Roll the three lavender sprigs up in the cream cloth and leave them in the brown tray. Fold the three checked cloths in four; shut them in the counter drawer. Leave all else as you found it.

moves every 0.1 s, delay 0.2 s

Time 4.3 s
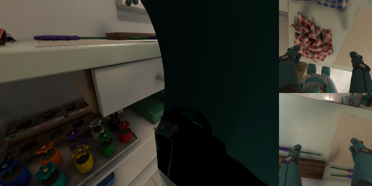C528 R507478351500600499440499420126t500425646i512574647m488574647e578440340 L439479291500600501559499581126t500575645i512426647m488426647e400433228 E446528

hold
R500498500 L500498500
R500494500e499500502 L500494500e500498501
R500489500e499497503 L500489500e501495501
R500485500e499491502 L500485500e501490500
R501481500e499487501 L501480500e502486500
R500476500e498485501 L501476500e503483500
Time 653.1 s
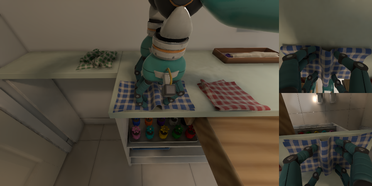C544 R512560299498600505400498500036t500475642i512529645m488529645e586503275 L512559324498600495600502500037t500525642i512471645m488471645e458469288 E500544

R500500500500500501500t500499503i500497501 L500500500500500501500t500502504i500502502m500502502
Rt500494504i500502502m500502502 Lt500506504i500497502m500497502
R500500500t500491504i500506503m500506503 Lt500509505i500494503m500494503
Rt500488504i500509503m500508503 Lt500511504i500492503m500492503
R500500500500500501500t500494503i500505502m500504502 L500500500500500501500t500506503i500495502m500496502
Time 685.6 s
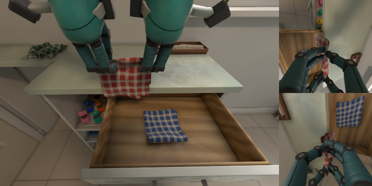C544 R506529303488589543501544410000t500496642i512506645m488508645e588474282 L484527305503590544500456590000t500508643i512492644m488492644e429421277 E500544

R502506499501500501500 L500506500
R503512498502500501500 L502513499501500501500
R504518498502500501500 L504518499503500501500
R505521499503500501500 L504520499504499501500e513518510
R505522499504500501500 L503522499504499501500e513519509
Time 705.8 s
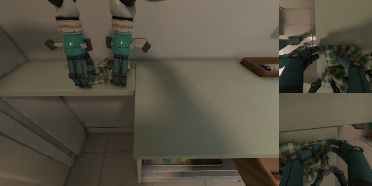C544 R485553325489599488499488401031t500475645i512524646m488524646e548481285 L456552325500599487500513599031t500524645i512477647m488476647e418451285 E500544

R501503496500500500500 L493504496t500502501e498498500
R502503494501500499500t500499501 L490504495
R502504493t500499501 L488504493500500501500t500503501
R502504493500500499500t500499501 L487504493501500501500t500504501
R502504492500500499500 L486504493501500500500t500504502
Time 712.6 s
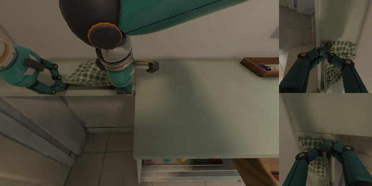C544 R491549315500585553500553415000t500496642i512504644m488506645e564478287 L437548317500585553501447585000t500502642i512497645m488496644e386448264 E500544

R521473501493500500500 L520473502493500500500
R524470501492500500500 L524470501492500500500m500511495
R527468501492500500500 L527468501492500500500
R529466501492500500500 L528466501492500501500
R529466500492500500500 L528466501492500501500e522476506
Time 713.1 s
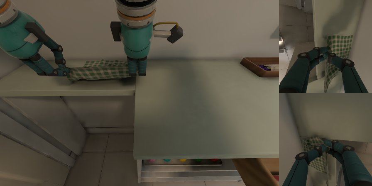C544 R501535316500591541499541409000t500496642i512504644m488506645e575467287 L446534318501591542501458591000t500502642i512497645m488496644e393435268 E500544

R528466500492500499500 L527466500492500500500e520478504
R526466499493500499500 L525467499493500500500e517482502
R525466497494500500500 L524466497493499500500
R524465495494500500500 L523465496494499500500t500487492
R524467493494500500500 L523467493494500500500
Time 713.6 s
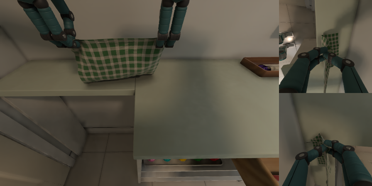C544 R517516316500596528499528404000t500496642i512504644m488506645e590455284 L461515318500596528501472596000t500502642i512498644m488497644e403423270 E500544

R524469492494500500500 L522468492494500500500
R523472490494501500500 L520472491494500500500
R520477489494501500500 L519478490495500500500
R518484485494500499500 L517484485495500500500
R517488478494500499500e516490488 L516488478494500500500
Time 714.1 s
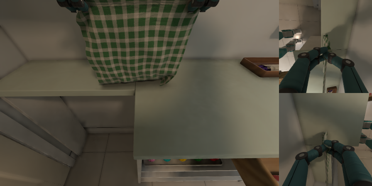C544 R529499311499598518499518402000t500496642i512504644m488506645e601446277 L474498313500598517501483598000t500502642i512498644m488497644e411416270 E500544

R516491470495500500500e517490486 L514491470494500500500e508489497
R515493464495500500500 L513492464495500500500
R513495463495500500500 L512494463495500500500
R510497467496500500500 L509496467496500500500
R506499478497500500500 L505499478497500500500
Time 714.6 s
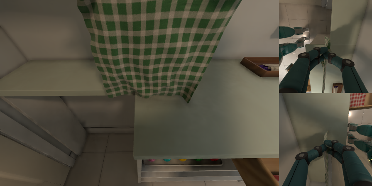C544 R537495299500600508498508400000t500496642i512504644m488506644e608444271 L481494302500600508502492600000t500502642i512498644m488497644e414414272 E500544

R502500490 L501500490
hold
hold
hold
hold
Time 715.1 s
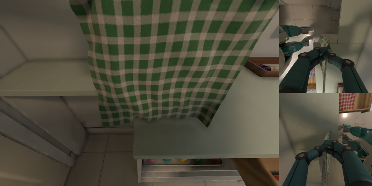C544 R540494289500600504498504400000t500496642i512504644m488506644e612443267 L484493291500600503502497600000t500502642i512498644m488497644e415412271 E500544

hold
hold
hold
hold
hold
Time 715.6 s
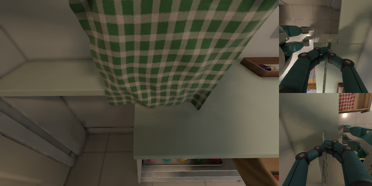C544 R540494289500600504498504400000t500496642i512504644m488506644e612443267 L484493291500600503502497600000t500502642i512498644m488497644e415412271 E500544

hold
hold
hold
B495496500
B484489500
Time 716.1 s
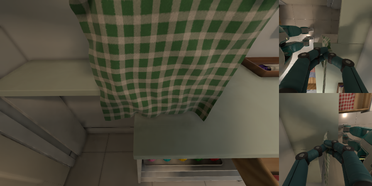C544 R540494289500600504498504400000t500496642i512504644m488506644e612443267 L484493291500600503502497600000t500502642i512498644m488497644e415412271 E500544

B472481500
B462475500
B457472500
B457471500
B463475500
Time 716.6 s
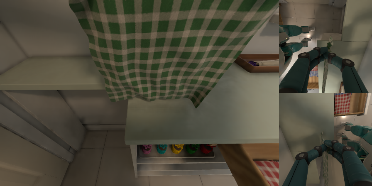C544 R541497284500600503499503400000t500496642i512504644m488506644e614446263 L485496287500600503502497600000t500502642i512498644m488497644e417415265 E500544

B472481500
B484489500
hold
L497502504
hold
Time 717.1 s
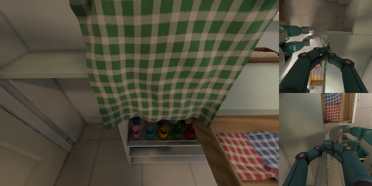C544 R544491288499600504500504400000t500496642i512504644m488506644e616440268 L489490289500600504501496600000t500502642i512498644m488497644e420409269 E500544

hold
hold
hold
hold
hold
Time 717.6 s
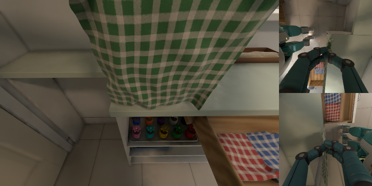C544 R539495287500600504500504400000t500496642i512504644m488506644e611444267 L483493289500600503501497600000t500502642i512498644m488497644e415413268 E500544

R500500500 L500500500
hold
hold
hold
hold
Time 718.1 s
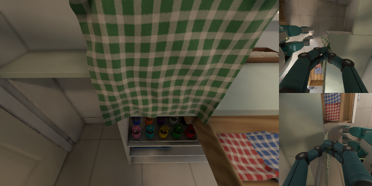C544 R539495287500600504500504400000t500496642i512504644m488506644e612444267 L484493289500600503501497600000t500502642i512498644m488497644e415413268 E500544

hold
hold
hold
hold
hold
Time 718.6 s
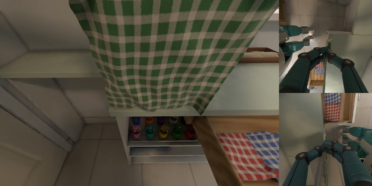C544 R539495288500600504500504400000t500496642i512504644m488506644e611444267 L483493289500600503501497600000t500502642i512498644m488497644e415413268 E500544

hold
hold
hold
hold
hold
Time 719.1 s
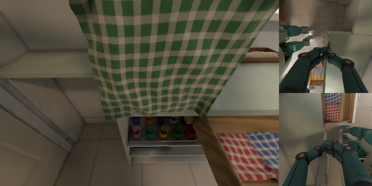C544 R539495288500600504500504400000t500496642i512504644m488506644e611444267 L483494289500600503501497600000t500502642i512498644m488497644e415413268 E500544

hold
hold
hold
hold
hold
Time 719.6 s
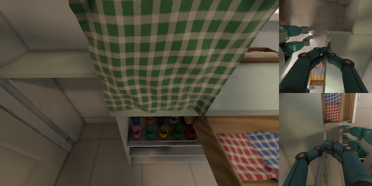C544 R539495288500600504500504400000t500496642i512504644m488506644e611444267 L483494289500600503501497600000t500502642i512498644m488497644e415413268 E500544

hold
hold
hold
hold
hold
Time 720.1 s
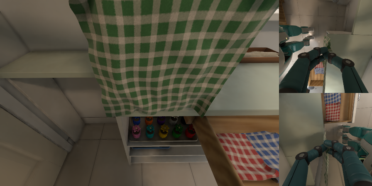C544 R539495288500600504500504400000t500496642i512504644m488506644e611444267 L483494289500600503501497600000t500502642i512498644m488497644e415413268 E500544

hold
hold
hold
hold
hold
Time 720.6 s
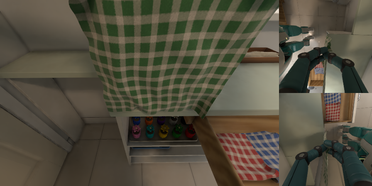C544 R539495288500600504500504400000t500496642i512504644m488506644e611444267 L483494289500600503501497600000t500502642i512498644m488497644e415413268 E500544

hold
hold
hold
hold
hold
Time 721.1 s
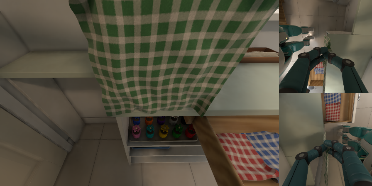C544 R539495288500600504500504400000t500496642i512504644m488506644e611444267 L483494289500600503501497600000t500502642i512498644m488497644e415413268 E500544

hold
hold
hold
hold
R500500499 L500500499
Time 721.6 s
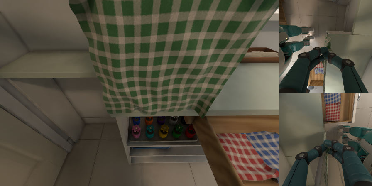C544 R539495288500600504500504400000t500496642i512504644m488506644e611444267 L483494289500600503501497600000t500502642i512498644m488497644e415413268 E500544

R500501494499500500500 L501501494499500500500
R499502489498500500500 L502502489498500500500
R499504488497500500500 L502504488498500500500
R499506490 L502506489498500500500
R499512495499500500500 L501513494
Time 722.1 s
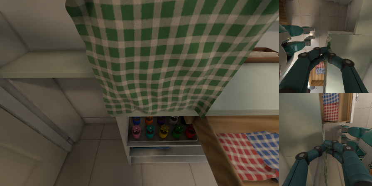C544 R539495284500600502500502400000t500496642i512504644m488506644e612444267 L484494286500600502501498600000t500502642i512498644m488497644e415413268 E500544

R500520500 L500520499499500500500
R500528503 L500528503
R500533505 L500532505
R500531506 L500531506
R500526508 L500526508
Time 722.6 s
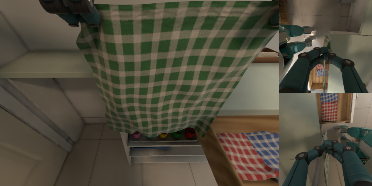C544 R543502284500600500499500400000t500496642i512504644m488506644e617445268 L489501286500600500501500600000t500502642i512498644m488497644e422413272 E500544

R501518515 L500518515501500500500
R501513523502500500500 L500513523502500500500e506507506
R500508529e494502505 L501508529502500500500
R500505530502500500500 L501505531503500500500
R501500526503500500500 L500500526
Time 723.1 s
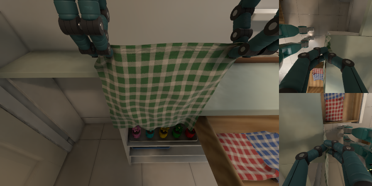C544 R538517291500600501500501400000t500496642i512504644m488506644e611456270 L484516293500600501501499600000t500502642i512498644m488497644e420423277 E500544

R501498520 L500498520
R500494516 L501494516501500500500
R500493515501500500500 L501494514502500500500
R500494515 L500495514
R500496516501500499500 L500496516
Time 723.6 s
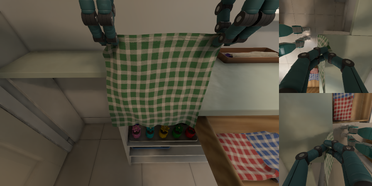C544 R544513304500600504500504400000t500496642i512504644m488506644e613453273 L490511306500600504501496600000t500502642i512498644m488497644e427422279 E500544

R500501518 L500501518501500500500
R501506520502500500500 L500507521
R501512522 L500512523502500500500
R500516523502500500500 L501516523
R500518523502500500500 L500519523502500499500
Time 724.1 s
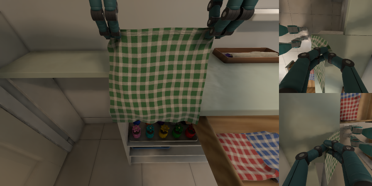C544 R544513314500600506500506400000t500496642i512504644m488506644e610453275 L490512316500600506501494600000t500502642i512498644m488497644e428425281 E500544

R500520523502500500500 L500520523503500499500
R501522522502500500500 L500521522
R501524521503500500500 L501524520502500500500
R501526520 L501526520503500500500
R500526519503500500500 L500526519503500500500
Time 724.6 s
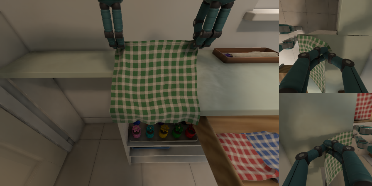C544 R544524327500600509500509400000t500496642i512504644m488506644e606459278 L490523329500600509500491600000t500502642i512498644m488497644e432434285 E500544

R500524517503500500500 L500524518503500500500
R501520516503500500500 L500520516503500500500
R501515515503500500500e493505503 L500515515503501500500
R500512514504500500500 L500512514504500500500
R500508514505500500500 L500509514504500500500
